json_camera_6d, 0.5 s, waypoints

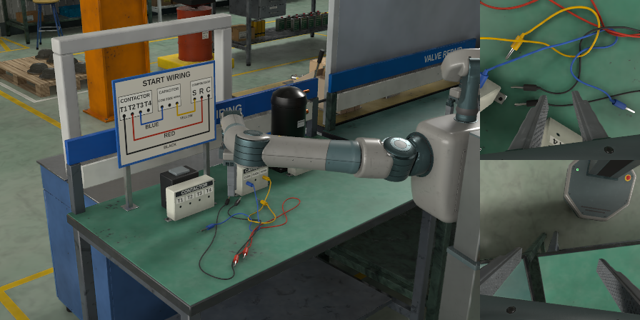R 818 -107 2382, 0 93 38, -91 16 -39, 128. L -28 105 2302, 0 92 38, -11 38 -92, 42. Base. Camera 1066, 0 -92 -38
{"right": {"position": [0.818, -0.107, 2.382], "rotation": [0.420, 0.343, -0.840, -0.907, 0.159, -0.389], "gripper": 0.128}, "left": {"position": [-0.028, 0.105, 2.302], "rotation": [0.993, 0.045, -0.105, -0.115, 0.380, -0.918], "gripper": 0.042}, "base": [0.000, 0.000, 0.000]}

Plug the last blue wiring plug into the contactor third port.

{"right": {"position": [0.818, -0.107, 2.382], "rotation": [0.420, 0.344, -0.840, -0.908, 0.159, -0.389], "gripper": 0.128}, "left": {"position": [-0.091, 0.151, 2.205], "rotation": [0.789, -0.233, 0.569, 0.614, 0.296, -0.731], "gripper": 0.042}, "base": [0.000, 0.000, 0.000]}
